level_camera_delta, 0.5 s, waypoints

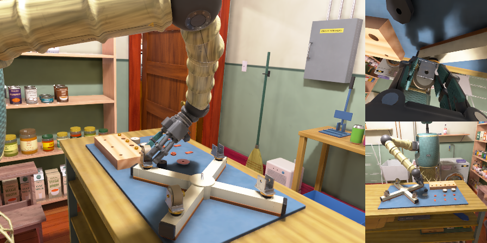R -89 344 883, -66 70 -27, 37 0 -93, 48. Base. Camera 449, 1 25 97, 100 -5 0

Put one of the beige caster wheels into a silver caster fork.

R500507500501500499490 B500500500
